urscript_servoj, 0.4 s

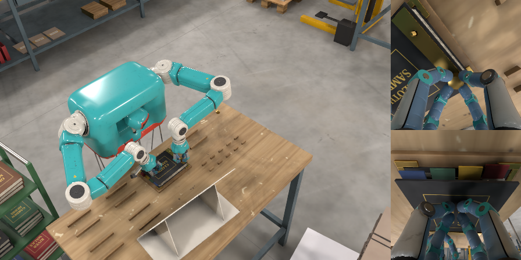R joints 65 46 -64 132 74 -73 -40, 311 -60 57, 2 41 -91, -72 64 27, 9, tips 0 -11 123, 12 0 123, 0 11 123, -12 0 123. L joints 89 37 -82 115 -90 81 -167, 351 67 58, -1 1 -100, -14 99 1, 16, tips 0 15 122, 15 0 122, 0 -15 122, -15 0 122. Torso joints 430. Base. Camera 1316 -731 1494, -52 48 -71, 71 70 -4
servoj([1.1348, 0.8083, -1.1251, 2.3087, 1.2976, -1.2728, -0.6896]) # right
rq_move(236) # right
set_thumb([0.000, -0.011, 0.123]) # right
set_index([0.012, 0.000, 0.123]) # right
set_middle([0.000, 0.011, 0.123]) # right
set_ring([-0.012, 0.000, 0.123]) # right
servoj([1.5492, 0.6420, -1.4231, 2.0048, -1.5791, 1.4175, -2.9086]) # left
rq_move(223) # left
set_thumb([0.000, 0.015, 0.122]) # left
set_index([0.015, 0.000, 0.122]) # left
set_middle([0.000, -0.015, 0.122]) # left
set_ring([-0.015, 0.000, 0.122]) # left
set_torso([0.430])
set_base([0.000, 0.000, 0.0000])

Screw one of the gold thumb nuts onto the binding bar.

servoj([1.1270, 0.8059, -1.1324, 2.3033, 1.2903, -1.2691, -0.6932]) # right
rq_move(224) # right
set_thumb([0.000, -0.017, 0.125]) # right
set_index([0.018, 0.000, 0.125]) # right
set_middle([0.000, 0.011, 0.124]) # right
set_ring([-0.011, 0.000, 0.123]) # right
servoj([1.5497, 0.6411, -1.4217, 2.0027, -1.5760, 1.4170, -2.9147]) # left
rq_move(209) # left
set_thumb([0.000, 0.019, 0.122]) # left
set_index([0.019, 0.000, 0.122]) # left
set_middle([0.000, -0.019, 0.122]) # left
set_ring([-0.019, 0.000, 0.122]) # left
